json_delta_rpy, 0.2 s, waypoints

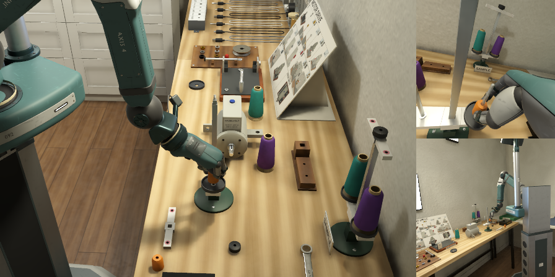R 452 269 140, -3 37 -93, 100 8 0, 10, tips 16 29 124, 15 63 125, 6 45 63. Base. Camera 914 -401 848, -46 65 -60, 81 58 0

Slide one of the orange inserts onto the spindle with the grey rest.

{"arm": {"position": {"x": 0.1, "y": 0.2, "z": -10.0}, "rotation": {"roll": 0.2, "pitch": 0.0, "yaw": 0.1}, "grip": 0.00, "thumb": {"thumb_x": 0.7, "thumb_y": 11.7, "thumb_z": -3.0}, "index": {"index_x": 1.8, "index_y": -11.1, "index_z": -3.3}, "middle": {"middle_x": 0.0, "middle_y": -0.5, "middle_z": 0.2}}, "base": {"forward": 0.1, "left": 0.0, "turn_left": 0.0}}
